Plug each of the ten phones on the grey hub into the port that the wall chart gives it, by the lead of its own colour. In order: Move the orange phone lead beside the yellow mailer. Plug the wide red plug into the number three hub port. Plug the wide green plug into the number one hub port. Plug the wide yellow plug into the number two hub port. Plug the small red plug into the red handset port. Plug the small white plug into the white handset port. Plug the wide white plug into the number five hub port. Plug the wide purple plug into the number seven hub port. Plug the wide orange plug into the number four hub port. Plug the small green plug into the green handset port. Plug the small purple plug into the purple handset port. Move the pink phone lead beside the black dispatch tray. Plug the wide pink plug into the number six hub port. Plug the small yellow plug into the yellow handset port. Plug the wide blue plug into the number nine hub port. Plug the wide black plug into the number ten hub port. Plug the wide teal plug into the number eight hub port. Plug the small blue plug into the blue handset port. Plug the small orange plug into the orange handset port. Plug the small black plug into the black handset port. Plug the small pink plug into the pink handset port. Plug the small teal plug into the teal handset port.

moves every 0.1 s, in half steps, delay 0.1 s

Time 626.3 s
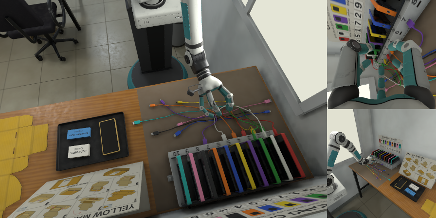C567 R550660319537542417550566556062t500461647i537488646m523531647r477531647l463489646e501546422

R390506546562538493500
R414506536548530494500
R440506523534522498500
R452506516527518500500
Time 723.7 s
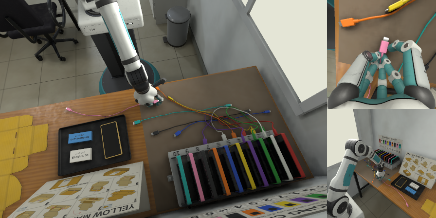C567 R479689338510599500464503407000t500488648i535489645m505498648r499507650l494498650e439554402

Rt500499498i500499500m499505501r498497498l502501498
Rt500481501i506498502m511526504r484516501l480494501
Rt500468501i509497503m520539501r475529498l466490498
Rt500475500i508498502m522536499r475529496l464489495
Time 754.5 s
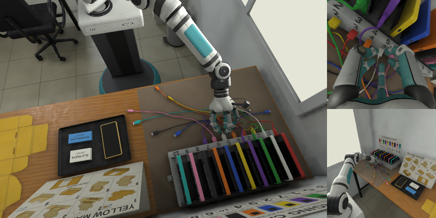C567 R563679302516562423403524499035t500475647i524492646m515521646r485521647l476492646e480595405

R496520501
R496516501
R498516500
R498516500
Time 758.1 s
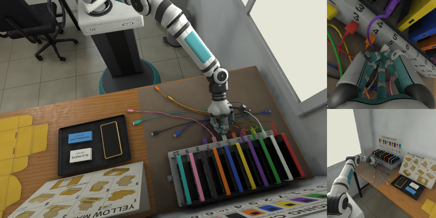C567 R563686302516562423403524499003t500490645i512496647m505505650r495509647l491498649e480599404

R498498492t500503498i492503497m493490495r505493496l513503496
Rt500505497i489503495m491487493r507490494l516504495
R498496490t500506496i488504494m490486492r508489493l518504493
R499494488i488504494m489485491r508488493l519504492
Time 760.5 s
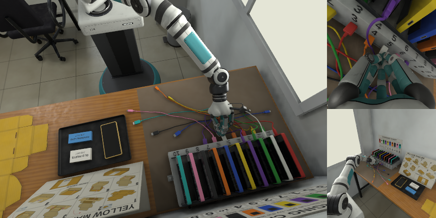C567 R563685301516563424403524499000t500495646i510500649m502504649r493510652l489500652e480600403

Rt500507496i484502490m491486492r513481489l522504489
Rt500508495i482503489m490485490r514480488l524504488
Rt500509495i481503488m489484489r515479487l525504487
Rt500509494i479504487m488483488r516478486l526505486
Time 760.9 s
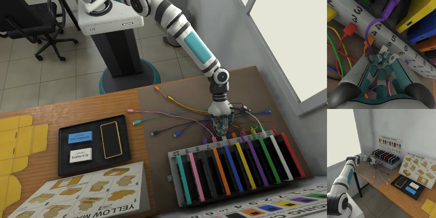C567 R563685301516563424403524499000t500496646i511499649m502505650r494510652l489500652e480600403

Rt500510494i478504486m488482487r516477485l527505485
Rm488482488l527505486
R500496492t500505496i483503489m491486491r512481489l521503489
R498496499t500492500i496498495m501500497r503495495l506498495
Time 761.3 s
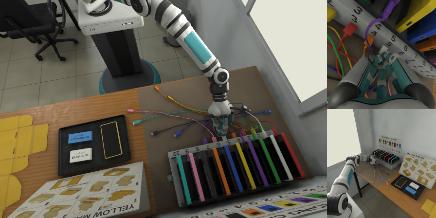C567 R563685301516563424403524499000t500496645i511499649m503505650r494510652l489500652e480600403

R498496500t500483501i510494497m510513498r493508496l490493496
R498496500t500481501i512494497m513518499r493509494l488494495
R500496502i511496499m516522499r489515495l483492495
R499496504m508511499r491513496l489496498
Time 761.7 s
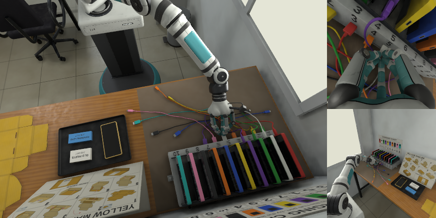C567 R563685301516562423403524499015t500482646i517494646m508511647r491512648l485496648e480599404

R498496507m502503499r496506500
Ri501500500r500500501l498500501
hold
hold
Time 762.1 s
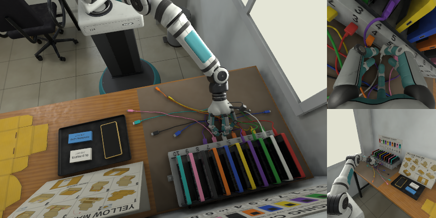C567 R563685301516562423403524499036t500475646i524492647m515521647r484522646l475492646e480598404

R499496502
R499494504
R498486507
R496474507l500501501
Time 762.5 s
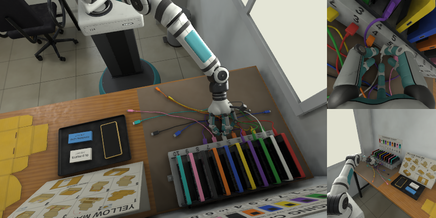C567 R563684302516562423403524499035t500475646i524492647m515521647r485521646l475492646e480597404

R495460505
R490454502l501500500
R475458498
R452470491
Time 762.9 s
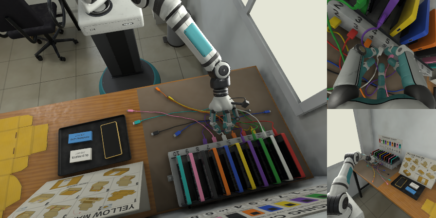C567 R562676302517562423403524499034t500475646i524492647m515521647r485521646l475492647e479592405

R446484489
R452494489
R458500490
R461500491
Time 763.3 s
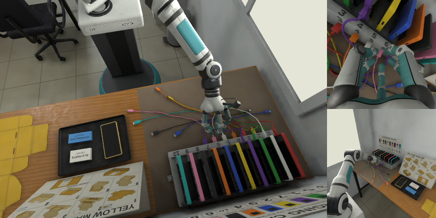C567 R552674300517562423403524499034t500475646i524492647m515521647r485521646l476492647e474583404

R454504489
R447514484
R458514488
R481504497
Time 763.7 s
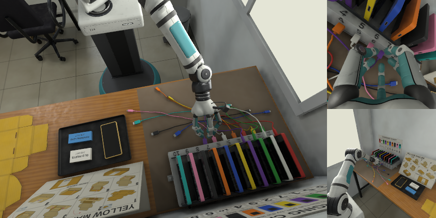C567 R542676297516562423403524499034t500475646i524492647m515521647r485521646l476492647e470580402

hold
hold
hold
R498506500
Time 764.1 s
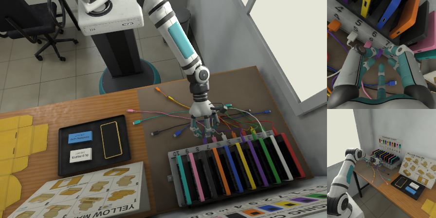C567 R541677297517562423403524499034t500475646i524492647m515521647r485521646l476492647e469579402

R500516502
R502520501
R504520501
R500520502
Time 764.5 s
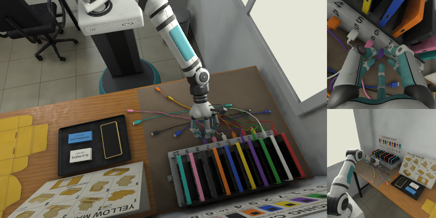C567 R542680296516562423403524499034t500475646i524492647m515521647r485521646l476492647e470581401

R498518500
R498518500
R496518501
R496510501
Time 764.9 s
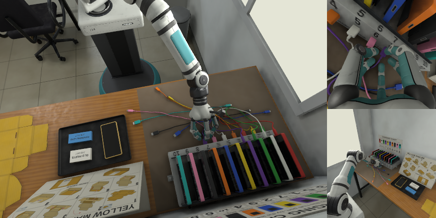C567 R542686296516562423403524499034t500475646i524492647m515521647r485521646l477491646e472585400

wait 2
Rl498502501
Rt500501500i498500500m499498500r501499500l500502500
Rt500504500i495501500m497496500r503496500l503503500
Rm497496500l504502500
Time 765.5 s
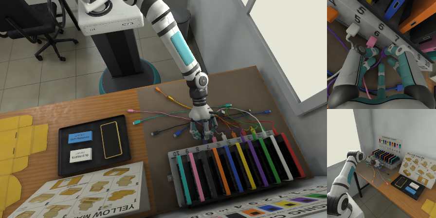C567 R542686296517562423403524499032t500476646i522492647m514519647r486520646l479492646e472586400

R499498502t500504500i495502500m497496500r503496500
Rt500504500i495502500m497496500r503496500l504502500
Rt500504500i495502500m497496500r503496500l504502500
Rt500504500i495502500m497495500r503496500l504502500
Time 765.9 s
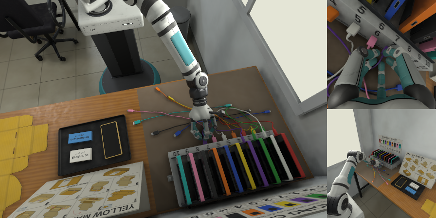C567 R542686296516562423403524499021t500482646i517494647m511515647r489515647l483494646e472586400

Rt500504500i499500500m497495500r503496500l504502500
Rt500504500m496495499r503496500l504501500
Rt500504500m497497499r503496500l505501500
Rt500504500m500500499r503495500l505501500
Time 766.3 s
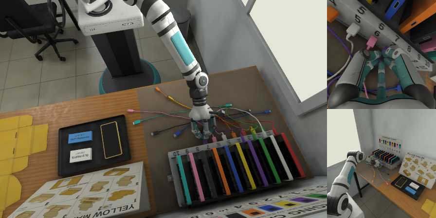C567 R542686296516562423403524499012t500486646i516494647m508511647r492511647l486496647e472586400

Rt500504500r503495499l505502499
Rt500505500r504495499l506502499
Rt500505500r505494501l507502500
Rt500501500r505494501l507502501
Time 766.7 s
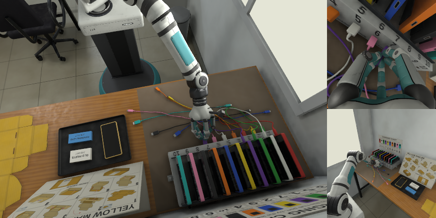C567 R542686296516562423403524499007t500490647i517494647m509512647r494508649l490497648e472586400

Rt500499499r505492499l509503500
Rr505492497l510503498
hold
Rt500505498i495502498m497497498r504492496l509503495
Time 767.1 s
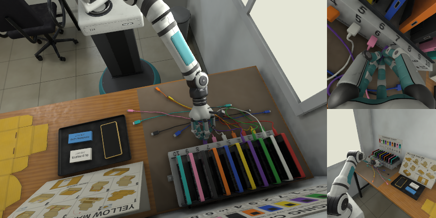C567 R542686296517562423403524499007t500488647i517494647m509512647r496507651l491497651e472586400

Rt500509497i490504495m494493496r507488493l514505492
Rt500508496l513505492
hold
Rt500508496i490504495m495494496r507488493l515505493
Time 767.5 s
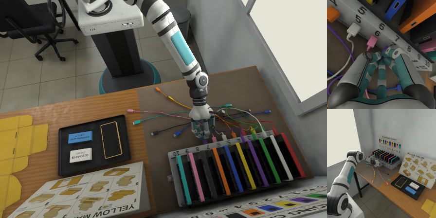C567 R542686296516562423403524499004t500490647i516494647m508510646r497506650l492497651e472586400

Rt500508496i489504494m494493495r508487492l516505492
Rt500509495i488505493m493492494r509486491l517506490
R496500499t500510494i487505492m492491493r509484490l518507489
hold
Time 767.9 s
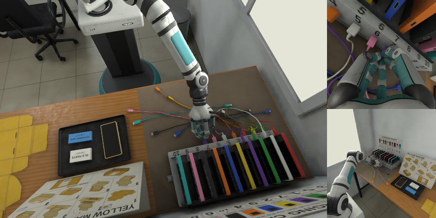C567 R542686296516562423403524499004t500490647i515494647m508510646r498506650l492497651e472586400

R495500497i487505493
R495498497t500509495
R493498496
R494498493
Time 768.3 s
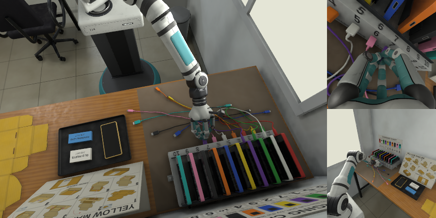C567 R542686296517562423403524498003t500491646i515494646m508510646r498506650l492497651e471586400

R494498491
R496500491
R496500491
hold
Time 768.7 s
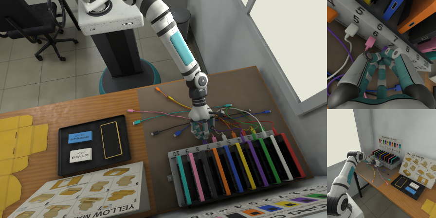C567 R542686295517562423403524498003t500491646i514494646m508510646r498506650l492497651e471586399

hold
R496500491
hold
R495500489
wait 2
R497498495t500506496i491504494m495493494r507487492l516505491
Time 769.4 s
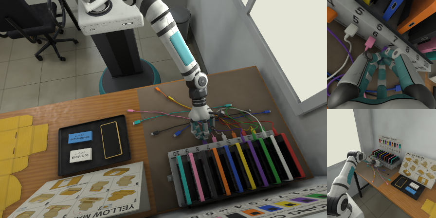C567 R542686295517562423403524498003t500491646i514494646m508510646r498506650l492498651e471586399

R498496499t500496499i499501498m500500498r499498497l502500496
R498498500t500485500i509498500m506509500r490510497l486495497
R497498503t500481501i512497501m508512501r486516497l484494496
R498496507i514496502r484519498l481494498
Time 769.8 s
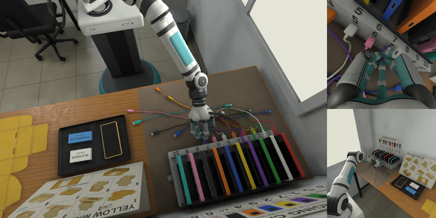C567 R541686295517562423403524499014t500483646i517494645m510514645r495509648l488495648e471586399

R500494508i508498501m505507501r491512499l488497499
R499496506i503499500r496505500
hold
hold
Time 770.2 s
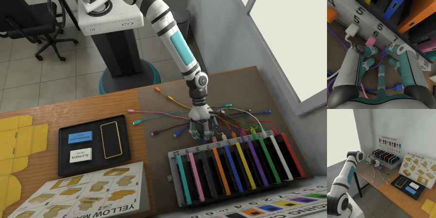C567 R542686296516562423403524499040t500472647i527491647m516522646r483523646l474491646e471585400

Rl498500500
R499494504
R498490507
R498480509
R498466509
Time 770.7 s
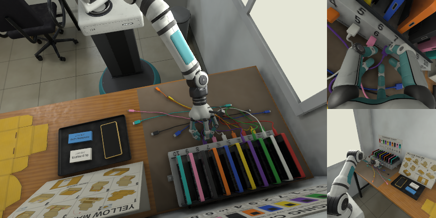C567 R542684297516562423403524499041t500472647i527491646m517523646r483523647l473491646e471583401

R496454509l501500500
R490444511
R479438515
R471436517
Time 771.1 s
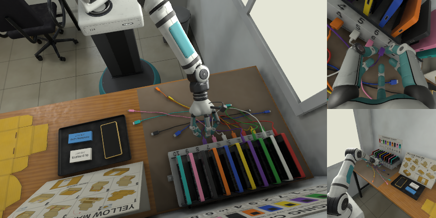C567 R541674299517562423403524499041t500472647i527491646m517523646r483523647l473491646e468574404

R479458514
hold
R498498500
R498498500
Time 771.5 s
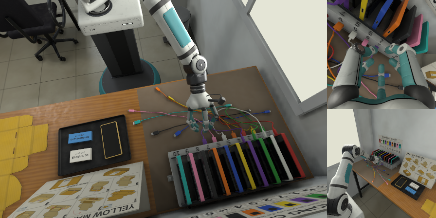C567 R538668301517562423403524499041t500472647i527491646m517523646r483523647l473491646e466570406

hold
hold
R490490509498488509500t500498500i502500500m501502500r499501500l498499500
R482484517495474522500t500495500i505499500m503504500r497504500l495498500
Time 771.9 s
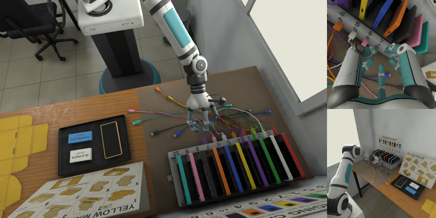C567 R537668301517562423403523498041t500472647i527491646m517523646r483523647l473491646e465570406

R473476525492460533500t500492500i508497500m505507500r495507500l492497500
R466474531490446542500t500492500i508497500m505507500r495507500l491497500
R457474533489438548500t500494500i506498500
R448478533488436550500r498503500
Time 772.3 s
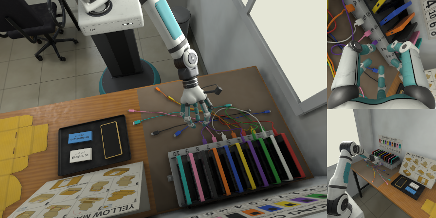C567 R532663307526563426407496464057t500463647i534489646m521529646r478529647l465489646e460561409

R442482533488434550500
R439488529486434553500
R436492526486434551500
R436498524485434549500
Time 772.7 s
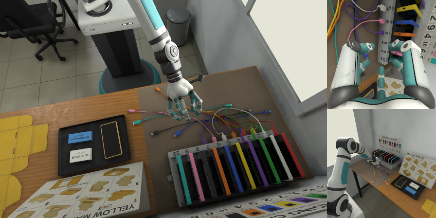C567 R518660314536568436451456425061t500461647i537488646m523531646r477531647l463488646e447550413

R439500521486438545500
R445502520489444540500
R447502517488450536500
R446504515488450534500
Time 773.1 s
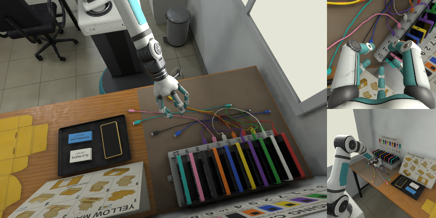C567 R507660318539575446503440420061t500461647i537488646m523531646r477531647l463488646e439545415

R443506518489442538500
R435506520486432543500
R431506521486428543500
R433506521488428542500
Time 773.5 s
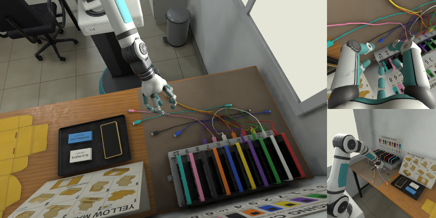C567 R496661322539581456550441437061t500461647i537488646m523531646r477531647l463488646e434543416

R434508518488426542500
R436510518490426542500
R436512518492426541500
R436512518494424541500
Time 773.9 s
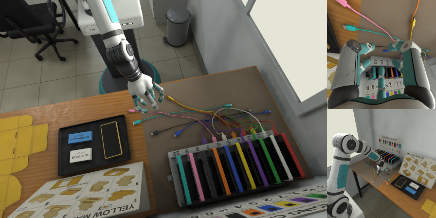C567 R480664327532590471592464489061t500461647i537488646m523531646r477531647l463488646e428541416

R440514517495424538500
R442518514499426537500
R450524512502430533500
R460528512505440528500
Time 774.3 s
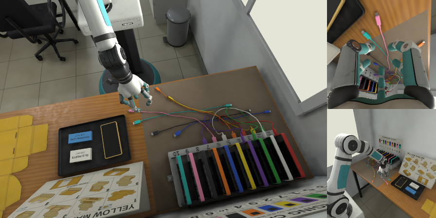C567 R469668330521596483592487537061t500461647i537488646m523531646r477531647l463488646e427542415

R473532509508456523500
R484536504508470517500
R492534502506486507500
R497528503
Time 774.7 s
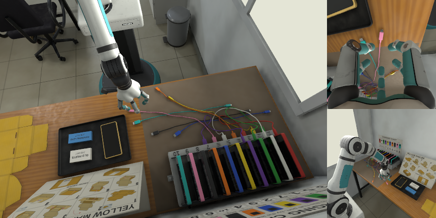C567 R464676332510599493578496563061t500461647i537488646m523531646r477531647l463488646e429546409

R499514502500500500500
hold
hold
hold
B500503500
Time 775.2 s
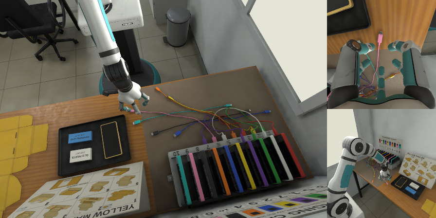C567 R464679332510599494577496563061t500461647i537488646m523531646r477531647l463488646e430548406

B499513500
B498526500
R503498503 B496538500
B496547500
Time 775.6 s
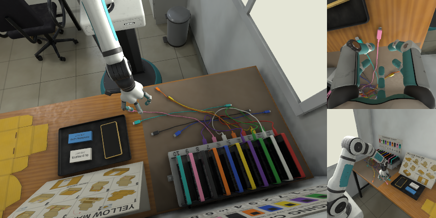C567 R470678334510599494577496563061t500461647i537488646m523531646r477531647l463488646e440548409

B495553500
B495554500
B495552500
B496546500
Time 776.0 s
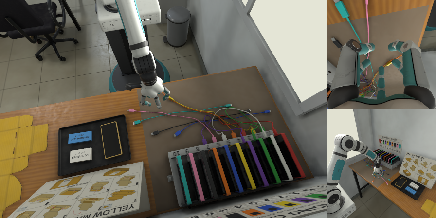C567 R493678341510599494577496563061t500461647i537488646m523531646r477531647l463488646e462548416

B497538500
B498526500
B499513500
hold
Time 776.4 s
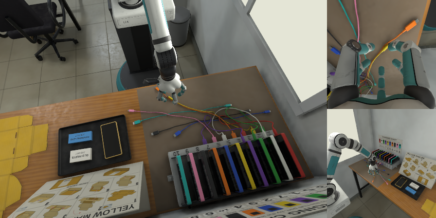C567 R507679345510599494577497563061t500461647i537488646m523531646r477531647l463488646e473548420

hold
hold
hold
hold
